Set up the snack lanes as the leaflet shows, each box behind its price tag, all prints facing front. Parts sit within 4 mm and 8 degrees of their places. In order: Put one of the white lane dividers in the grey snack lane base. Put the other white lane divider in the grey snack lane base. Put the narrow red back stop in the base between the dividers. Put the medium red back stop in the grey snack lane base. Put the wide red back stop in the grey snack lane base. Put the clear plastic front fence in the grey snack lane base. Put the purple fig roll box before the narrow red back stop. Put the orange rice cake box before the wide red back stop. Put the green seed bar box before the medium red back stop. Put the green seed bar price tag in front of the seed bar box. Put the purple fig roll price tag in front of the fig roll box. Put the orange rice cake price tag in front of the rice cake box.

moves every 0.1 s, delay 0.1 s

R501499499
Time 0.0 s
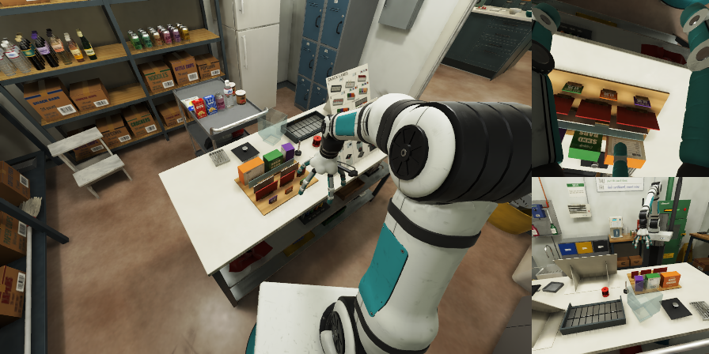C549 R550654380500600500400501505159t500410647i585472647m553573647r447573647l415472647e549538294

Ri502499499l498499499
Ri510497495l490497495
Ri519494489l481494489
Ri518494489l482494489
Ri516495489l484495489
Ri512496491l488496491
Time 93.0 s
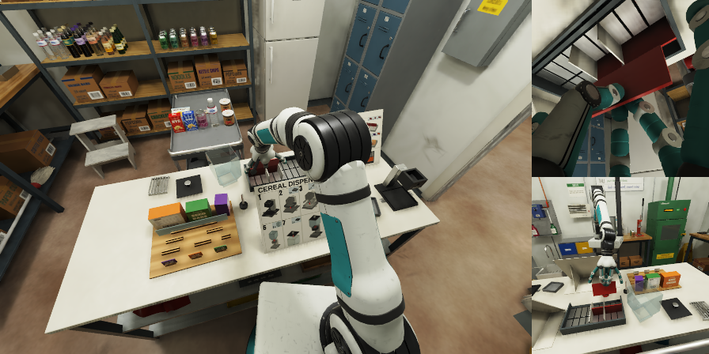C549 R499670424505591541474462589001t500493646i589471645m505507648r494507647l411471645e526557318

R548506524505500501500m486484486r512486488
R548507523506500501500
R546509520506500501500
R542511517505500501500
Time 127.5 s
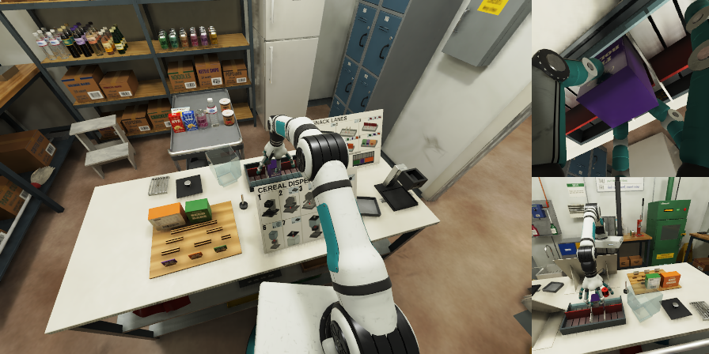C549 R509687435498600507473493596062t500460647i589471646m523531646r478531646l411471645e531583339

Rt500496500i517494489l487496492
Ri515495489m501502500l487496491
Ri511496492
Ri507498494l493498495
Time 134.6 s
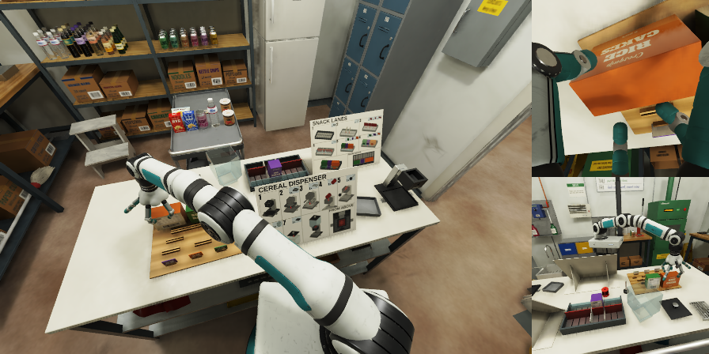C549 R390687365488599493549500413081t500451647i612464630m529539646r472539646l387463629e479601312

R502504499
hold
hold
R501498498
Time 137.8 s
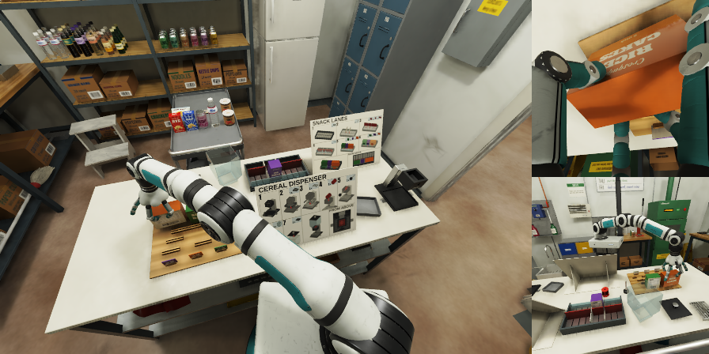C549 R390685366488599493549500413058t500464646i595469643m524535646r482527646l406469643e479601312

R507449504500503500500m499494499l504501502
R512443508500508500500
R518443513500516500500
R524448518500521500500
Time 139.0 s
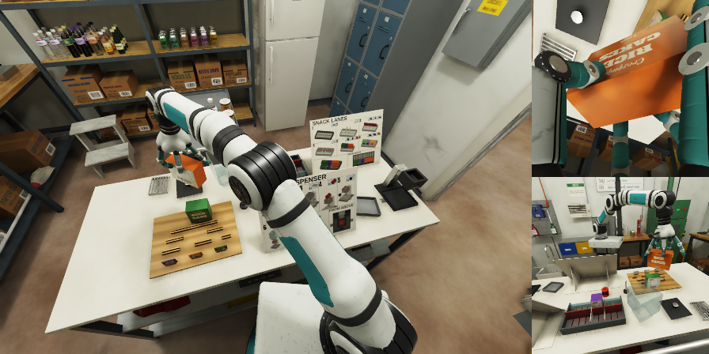C549 R420637391487599504472500404058t500463646i595469643m524535646r481526646l411471645e498571314

R540488523500523500500
R541490523500523499500
R541491523500522499500
R542493522500522500500m502495499r500488496
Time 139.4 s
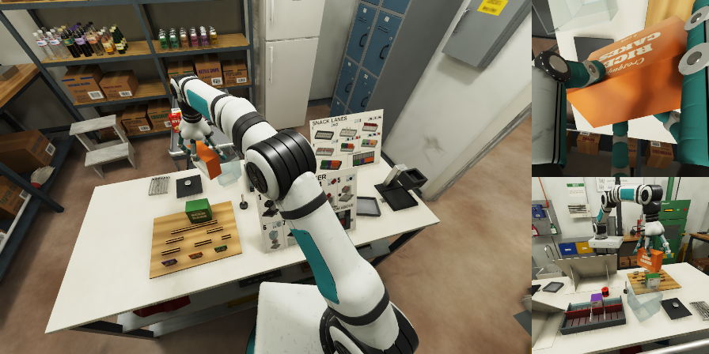C549 R437633402489599508441500419058t500463646i595469643m524535646r481526646l411471645e506565316

R543493522501523500500
R543494521500523499500
R543495521500523500500
R544497520500523500500
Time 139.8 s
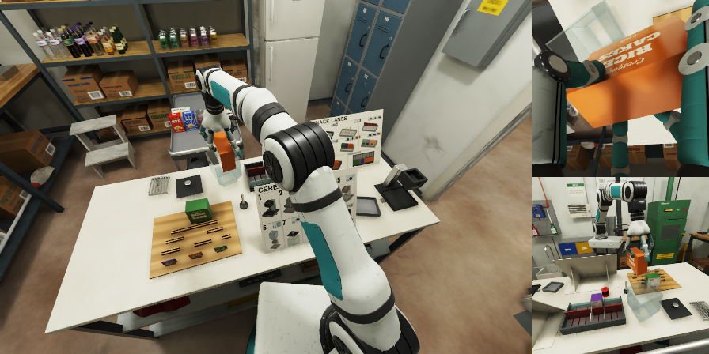C549 R456631413492599511417500445058t500463646i595469643m524534646r481526646l411471645e513563318

R544498519500522499500
R543498519500522499500
R543499519500523500500
R544501518500523500500m503495499
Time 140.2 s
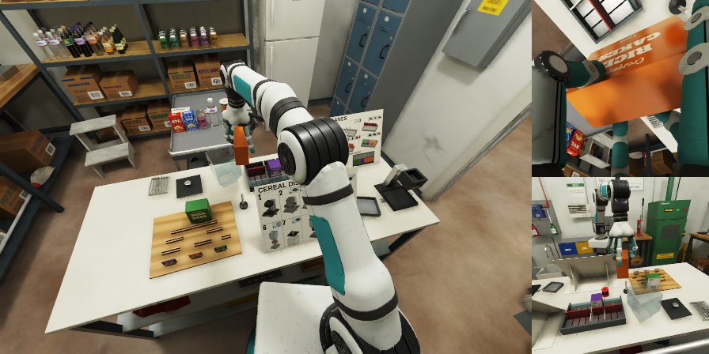C549 R475630422497599513403500477058t500463646i595469643m524534646r481526646l411471645e520562321

R544502517500523499500
R544503516500522499500
R543503515501522500500
R543505514501523500500
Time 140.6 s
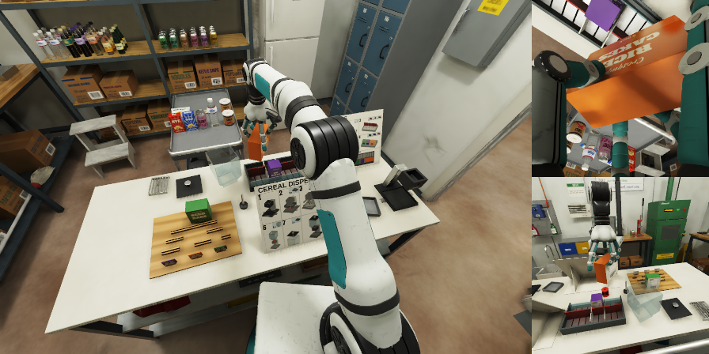C549 R494632430502599513401500511059t500463646i595469643m525534646r481526646l411471645e526564325

R542507513500523500500
R541509513500523500500
R541510512500523500500
R540513510500522500500
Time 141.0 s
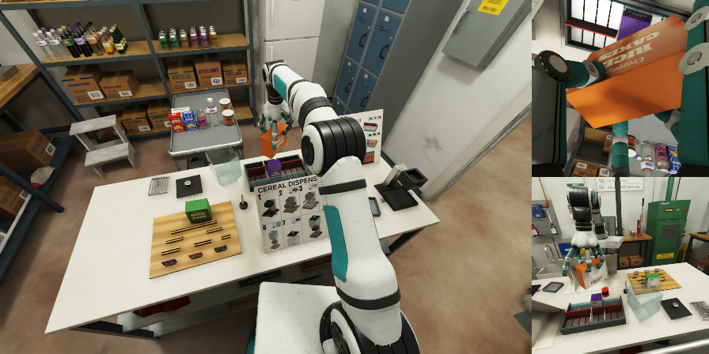C549 R514637437507599512413500549059t500463646i595469643m525534646r481526646l411471645e533568330

R538516509500522500500
R536521508500523500500
R533526506500523499500
R529532505500522499500
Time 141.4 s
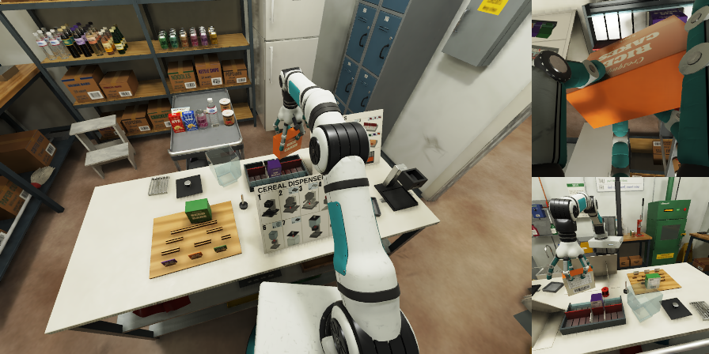C549 R528645441510599509432500573059t500463646i595469643m525534646r481526646l411471645e537572334

R524539503500521500500
R518541501501515500500
R510537500501507500500
R505527499
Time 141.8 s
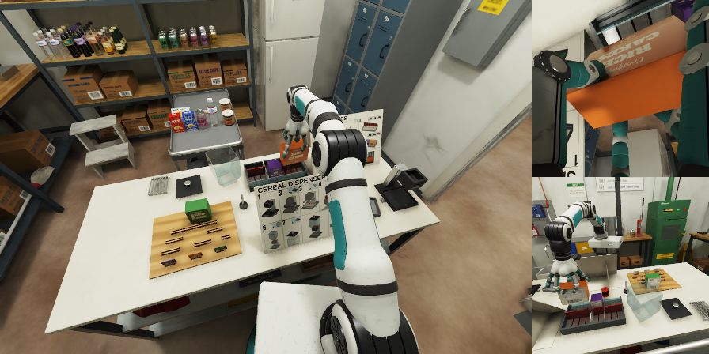C549 R537663443513599506454500589059t500463646i595469643m525534646r481526646l411471645e540580339

R502517498t499512496r501489496
R501508498500500500500
hold
hold
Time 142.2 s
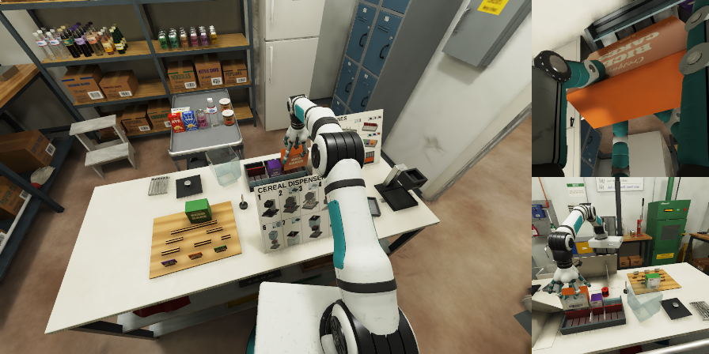C549 R537670443513599506454500589059t500463646i595469643m525534646r481526646l411471645e540583340

R501498499
hold
R502500499499501502500
R503502499498502504500
R503506499
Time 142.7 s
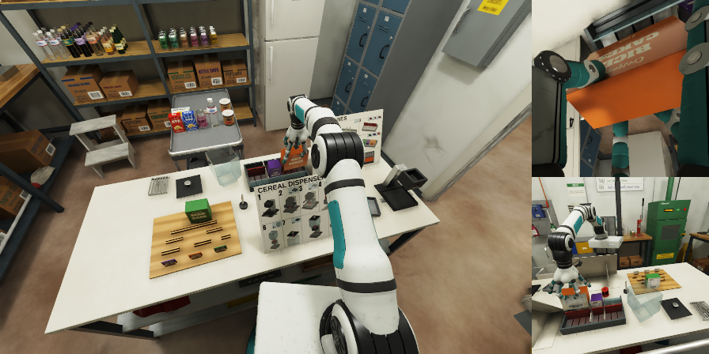C549 R537670443512599506455500589059t500463646i595469643m525534646r481526646l411471645e540583341

R502508499500500502500
R501510498500500501500
R501512498
R500514499
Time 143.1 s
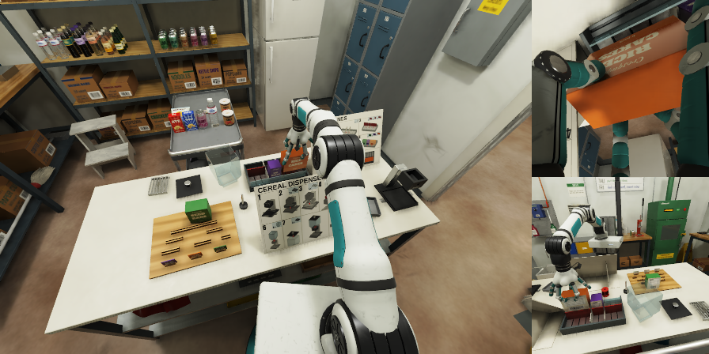C549 R538674443509600504456500590059t500463646i595469643m525534646r481526646l411471645e541586342

R500514499
R501514499
R501514498
R501512498
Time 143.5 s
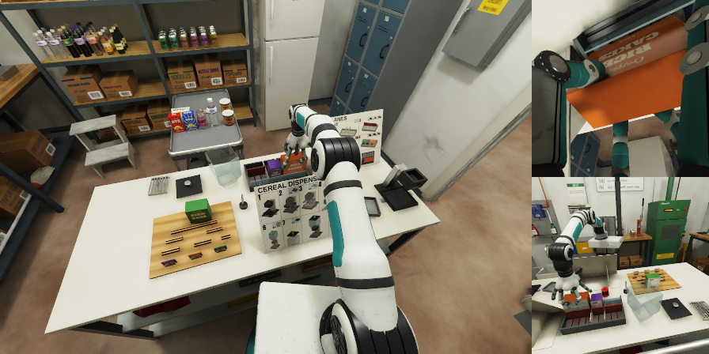C549 R538681443509600504456500590059t500463646i595469643m525534646r481526646l411471645e541589343

R500508498
R500505498
R501503499
R501501499
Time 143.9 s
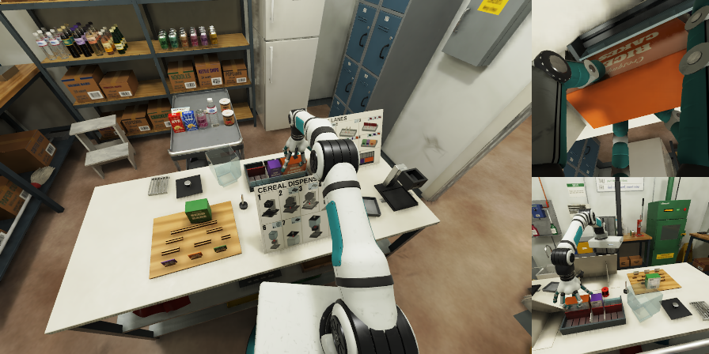C549 R537686443509600504456500590059t500463646i595469643m525534646r481526646l411471645e541591344

hold
R501499498
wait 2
Rt500506499i502500499m500498500r500495499
Rt500501500i501500500m500499500r500499500
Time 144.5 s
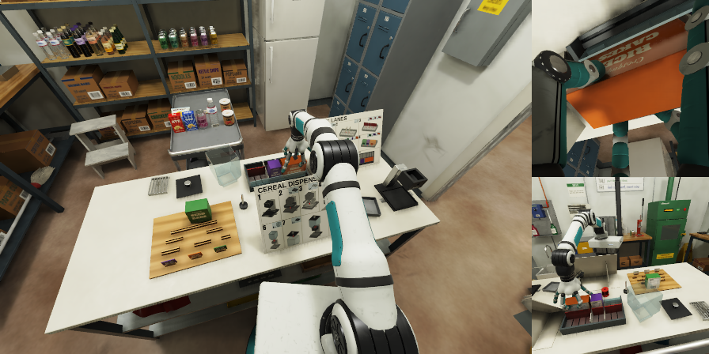C549 R537687443509600504456500590059t500463646i595469643m525534646r481526646l411471645e541591344

Rt500499500m501500500r499500500
Rm501501500r499500500
R501500499t500499500r499500500
Rt500499500m502501500r498501500l498500499
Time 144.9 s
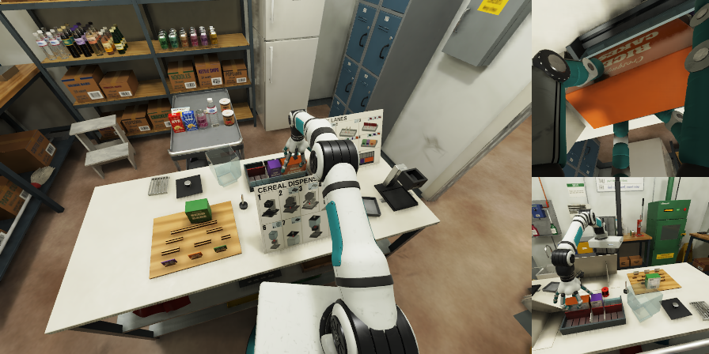C549 R537687443509600504456500590062t500461647i596469643m526536646r481527646l411471645e541591344

Rt500495500i504499498m504504500r495505500l494498497
Rt500492499i510497493m504506500r491511500l487496492
Rt500494499i511496491r493509500l485495491
Rt500497500i507498494m501502500r496506500l485495490
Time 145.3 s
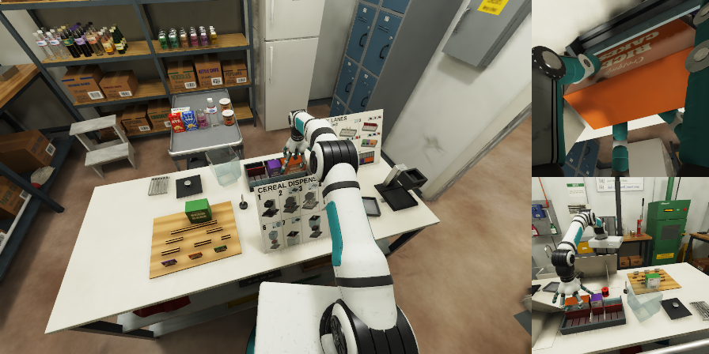C549 R537687443509600504456500590075t500455647i601467639m529540646r475534646l403468641e541592344

Rl489497492
Ri504499496m499499500l493498494
Ri511496491m499498500
Rm498498500l497499497
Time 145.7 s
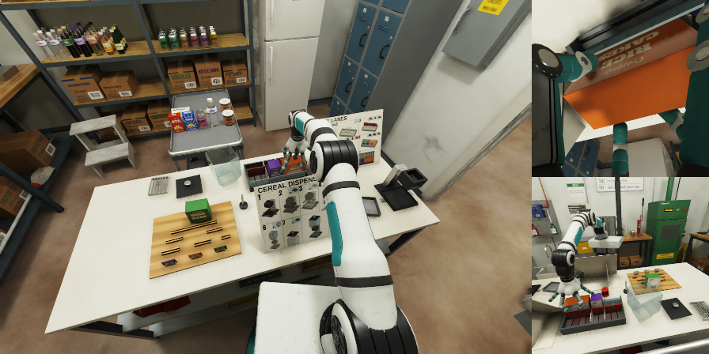C549 R537687443509600504456500590080t500453647i604466637m529540646r473537646l390464632e541591344

Ri509497492m498497500
Ri504499496
hold
Ri502499498
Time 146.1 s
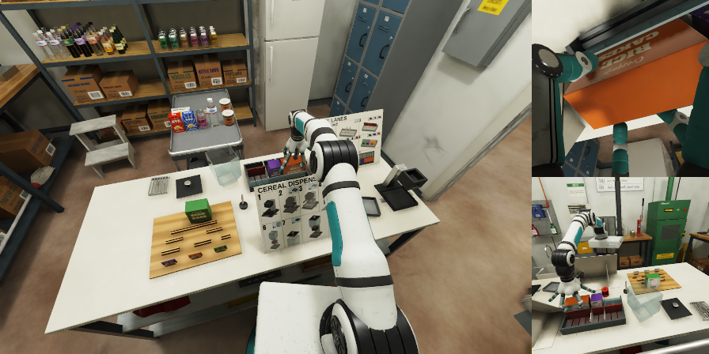C549 R537687443509600504456500590078t500453647i611464631m528538646r473537646l389464631e541591344

Ri504499496
Ri504499496
Ri502500498
Ri502499498
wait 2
R500495498t500499500i501500499m501501500r499501500
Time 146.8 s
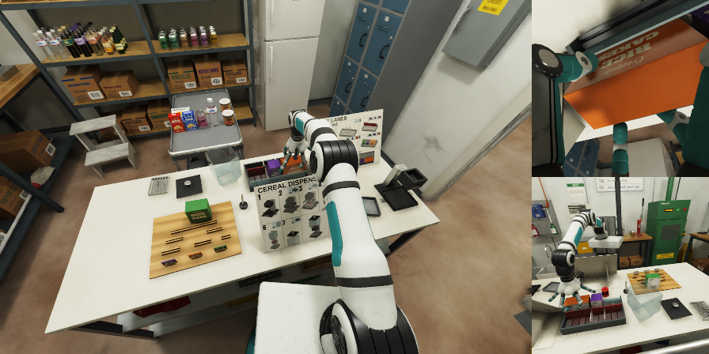C549 R537687443509600504456500590078t500453647i612464630m527538646r473537646l389464631e541591344

R500490498
R501481498
R500474497
R497465493
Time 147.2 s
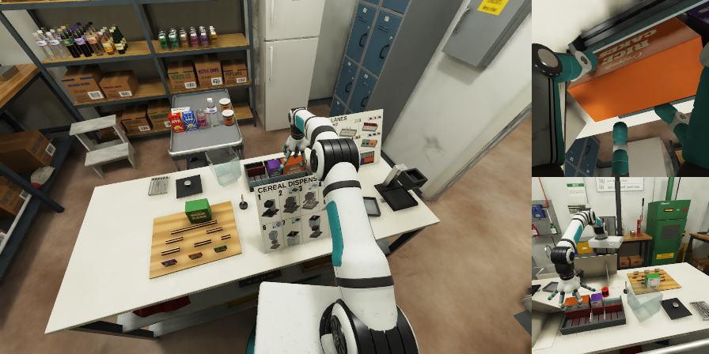C549 R537683443509600504456500590079t500452647i612464630m528538646r472538646l389464631e541589343

R491461486500501499500
R482463476500502498500i502499498
R474470468501502498500
R468479465501503498500
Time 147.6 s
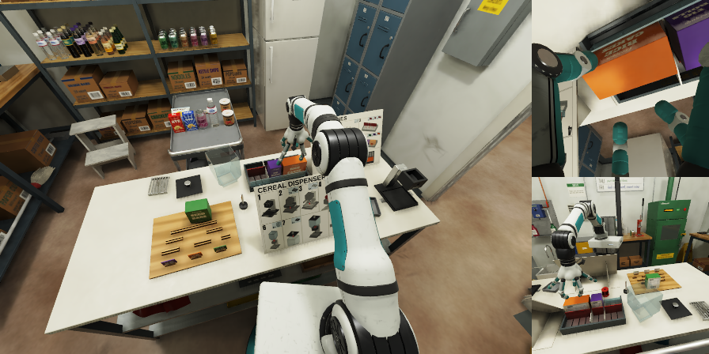C549 R531666435511599505457500591080t500452647i612464630m528538646r472538646l389464631e537572334

R465487464500503498500
R462494464500503498500
R461497465501502498500
R460499466500502498500
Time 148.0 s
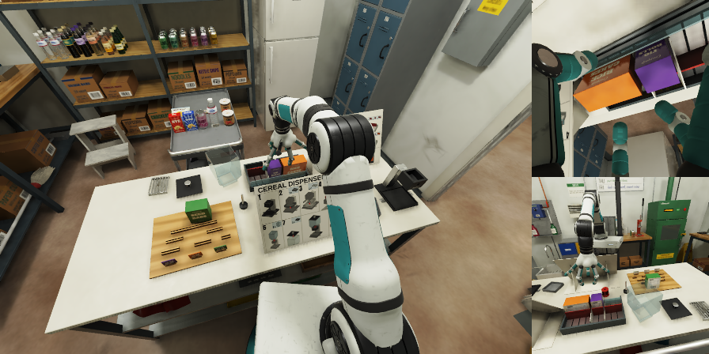C549 R517662422514599506461500592080t500452647i613463629m528538646r472538646l389464631e532563326

R459500467500503498500
R458503468500503498500
R457504469501502499500
R457505471501502499500
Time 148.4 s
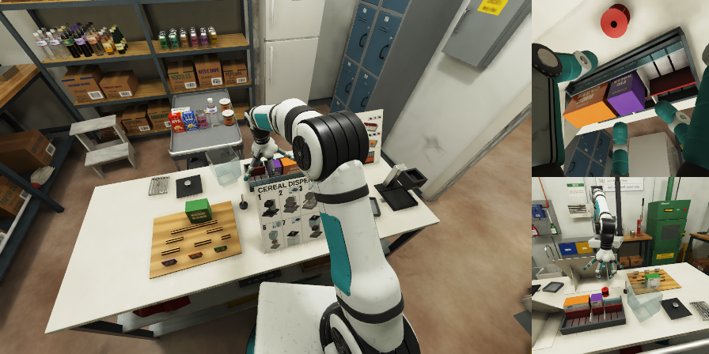C549 R499662408518598506465500594080t500452647i613463629m528538646r472538646l389464631e524558318

R456504472500502498500
R455506473500502498500
R455507474500502498500
R455507475500503498500
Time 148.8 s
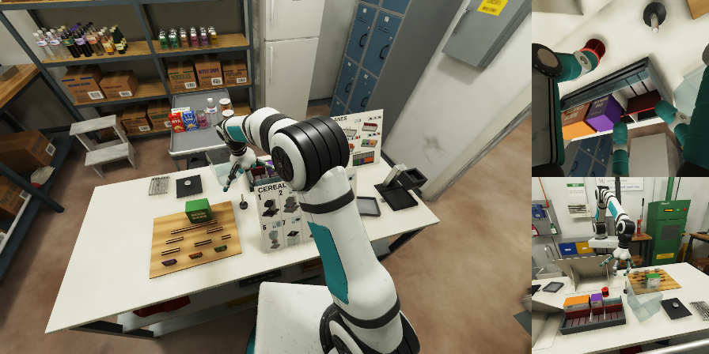C549 R479665396521598507468500595080t500452647i613463629m528538646r472538646l389464631e515558314

R454507476501503499500
R453508478501502499500
R453508479500502498500
R453509481500502498500
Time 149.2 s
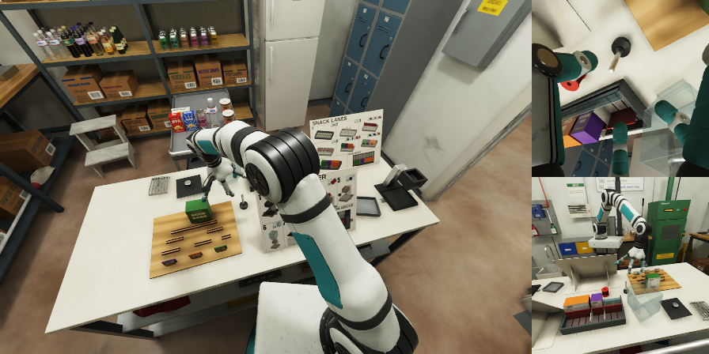C549 R459669386524597507471500596080t500452647i613463629m528538646r472538646l389464631e505563312

R453510483501503498500
R455510485501503498500
R458510488500502499500
R466511491500502499500
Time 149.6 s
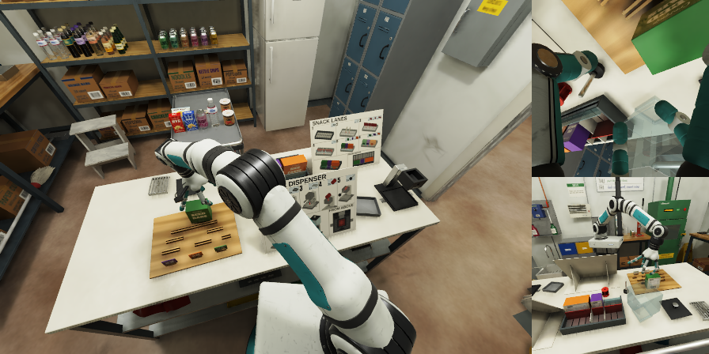C549 R438673378528596507476500597080t500452647i613463629m528538646r472538646l389464631e492575311

R476511494501502499500
R487509497
R496507499
R501504499
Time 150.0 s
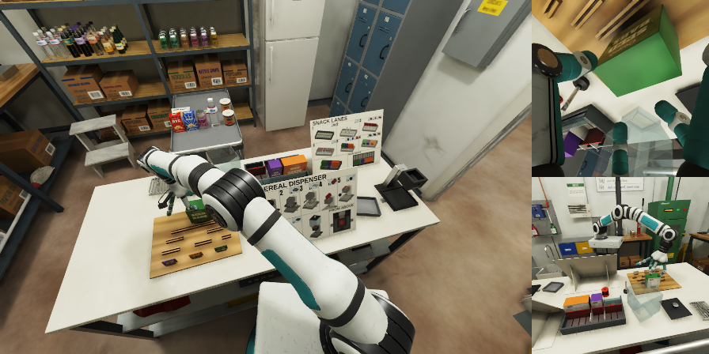C549 R427678376530595507478500598080t500452647i613463629m528538646r472538646l389464631e485586312

hold
hold
R501501499
R501505499
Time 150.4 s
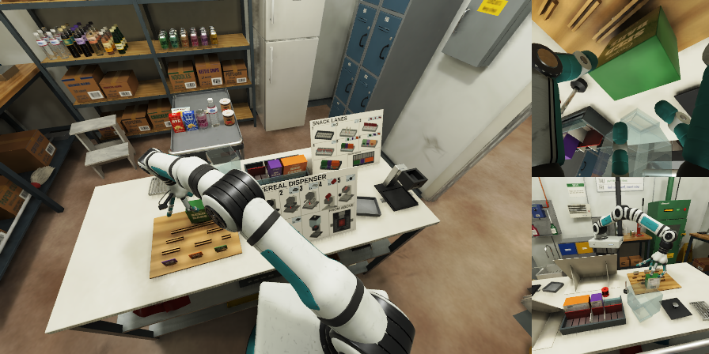C549 R426680376530595507478500598080t500452647i613463629m528538646r472538646l389464631e485587312

R501510499
R501515499
R501518499
R501516499
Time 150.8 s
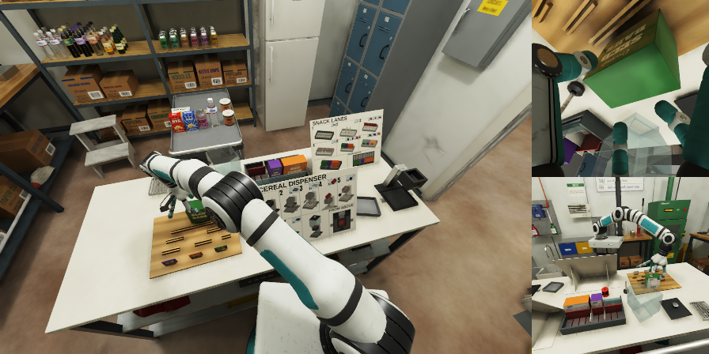C549 R426684376530595507478500598080t500452647i613463629m528538646r472538646l389464631e484590313

R501511499
R501507499
hold
hold
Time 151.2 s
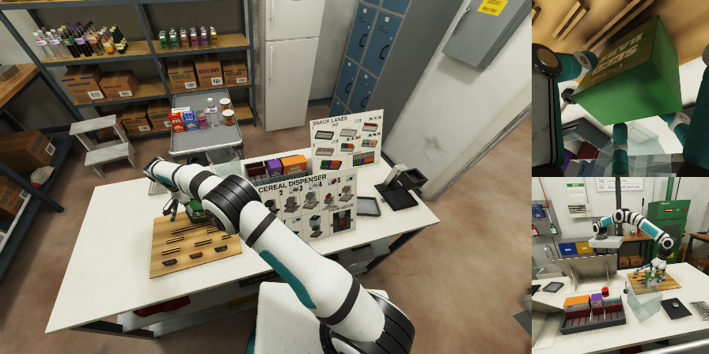C549 R426690376530595507478500598080t500452647i613463629m528538646r472538646l389464631e483593313

hold
Rt500504500m498498500r502498500
Rt500505500m497496500r503496500
Rt500505500
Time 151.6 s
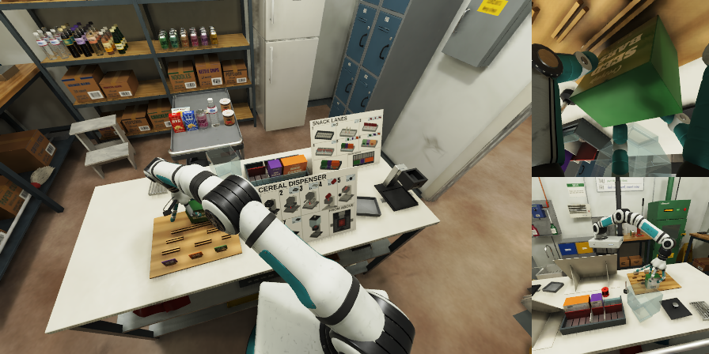C549 R426690376530595507478500598077t500454647i613463629m527538646r473538646l389464631e483593313

Rt500505500m497496500r503496500
Rt500505500m497496500r503496500
Rt500505500
Rt500505500m497496500r503496500
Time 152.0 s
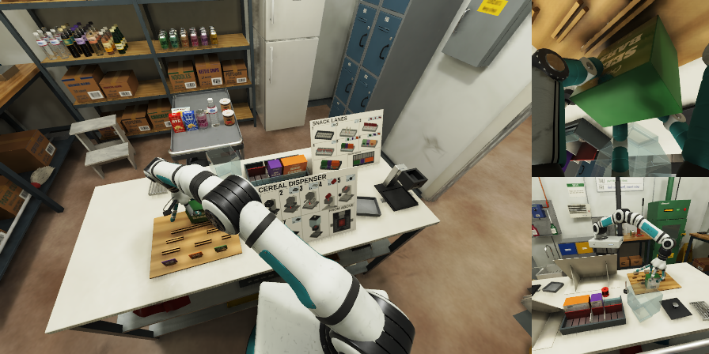C549 R426690376530595507478500598064t500461647i613463629m524532646r476532646l389464631e483593313

Rt500501500m497496500r503496500
hold
Rt500504499i499500501m499499500r501499500
Rt500509497i498501502m498497498r502497498l501500500
Rt500513495i494502505m496494497r504494497l504501503
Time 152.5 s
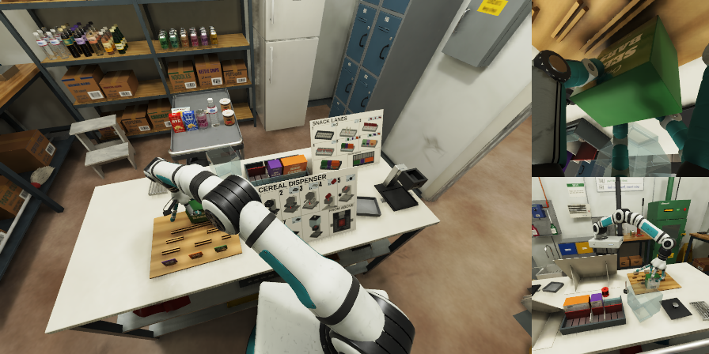C549 R426690376530595507478500598060t500462647i613463629m522530647r478530647l389464631e483593313

Rt500513496i493502506m496492497r504492497l506502505
Rt500511496i494502505l505502504
Ri494502505l503501503
Ri494502505r504491497l502500501
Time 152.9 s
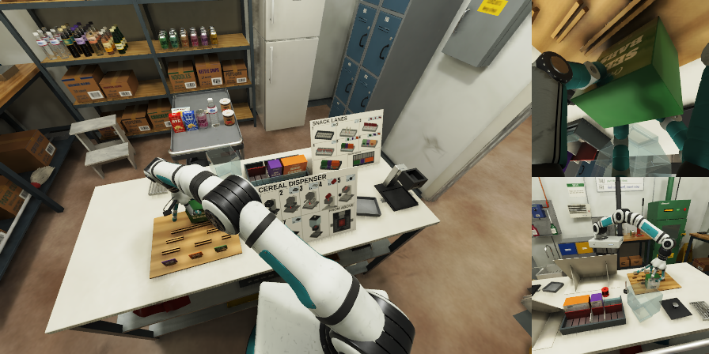C549 R426691376530595507478500598057t500465646i607465635m521530646r479530646l398467638e483593313

Ri494502504m496491497l501500500
R501496499i494502504l502500501
R501492499i497501502l504502503
R502485498i495502503r503491498l506502503
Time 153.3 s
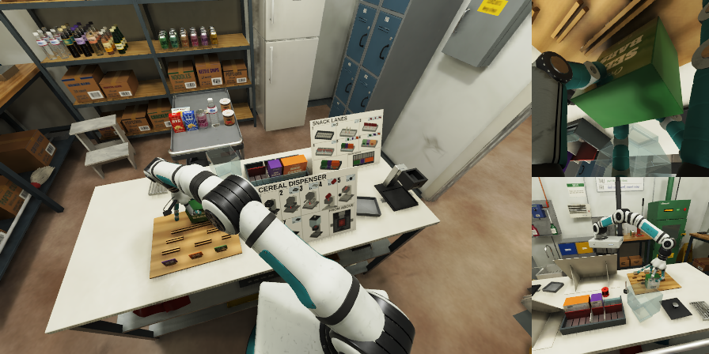C549 R426690376530595507478500598057t500464646i599468640m521530646r479530646l401467640e483592313

R503477498l504501502
R507468497
R515462495i497501501l503501502
R525460495
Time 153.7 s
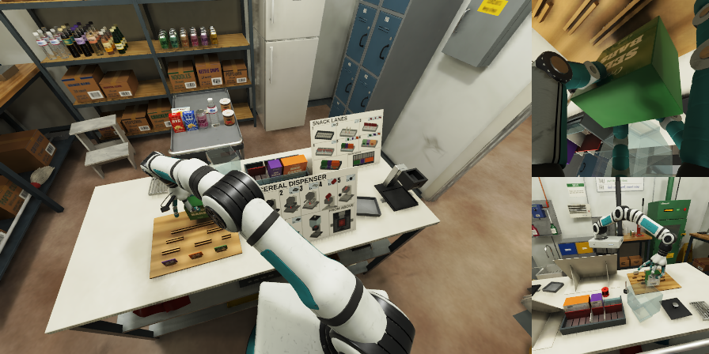C549 R428679375530595507478500598057t500464646i595469643m521530646r479530646l406469643e487582311

R535463496500499499500i497501501m497492497
R543469498i496501502l501501500
R548475501
R551481507
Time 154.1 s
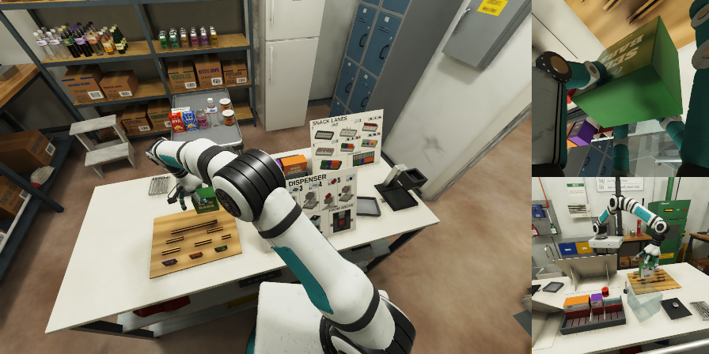C549 R441666375530595508477500597057t500464646i592470644m521530646r479530646l409470645e495568308

R550486513500499500500m497492498l502501501
R549490518
R547492523
R544495529500499500500
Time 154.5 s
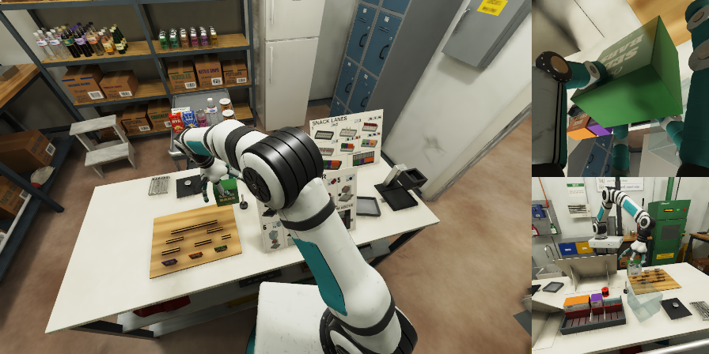C549 R463660381530595508476500597057t500464646i589471645m521530646r479530646l410471645e507557307

R540497534
R536499538
R531501542500499499500r502491497
R525502545
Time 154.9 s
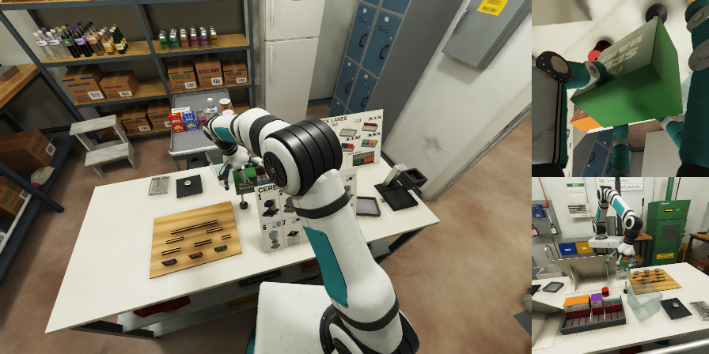C549 R480659396529595508475500597057t500464646i589471645m521530646r479530646l411471645e514558313

R520504548
R514507547501499500500
R509511544m498491497
R505513536501499500500
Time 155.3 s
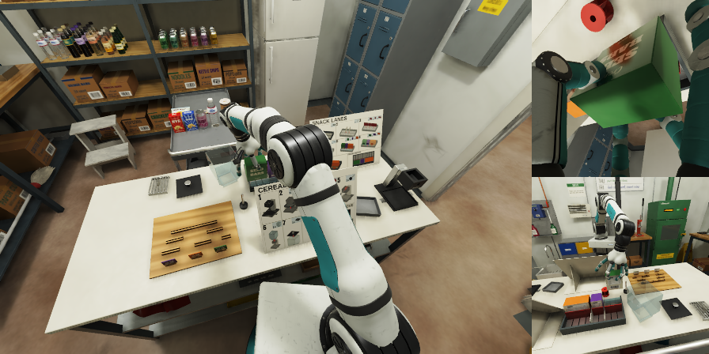C549 R489663419530595507473501596057t500464646i589471645m521530646r479529646l411471645e515575329

R502516526
R500515514
R500512505
R500506500
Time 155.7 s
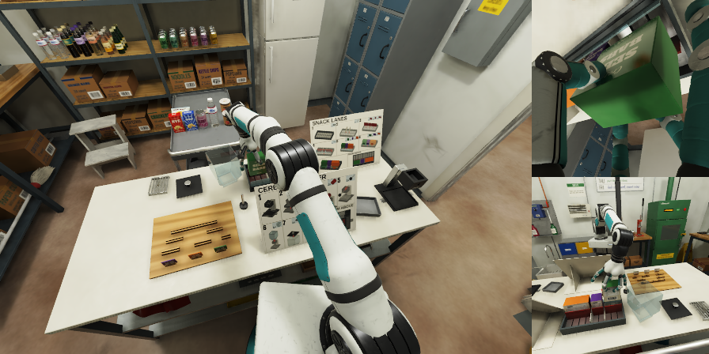C549 R490669429530595508473501596057t500464646i589471645m521529646r479529646l411471645e514585334

hold
hold
hold
R501501499500500501500
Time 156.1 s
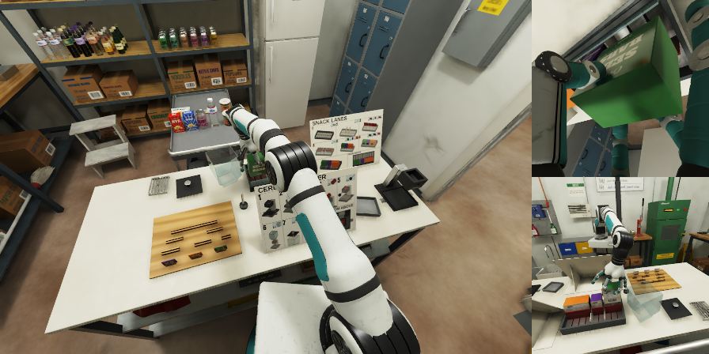C549 R489671430530595508473500596057t500464646i589471645m521529646r479529646l411471645e514586335

R502505499
R502508499
R501510499
R501512499
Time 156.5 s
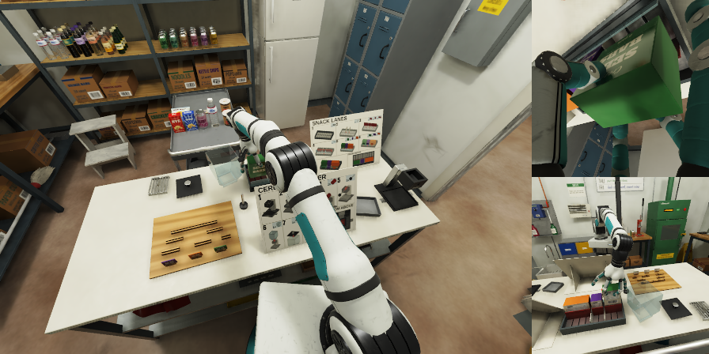C549 R490674430529595508473500596057t500464646i589471645m521529646r479529646l411471645e514587335

R501513498
R501514498
R501514499
R502514499
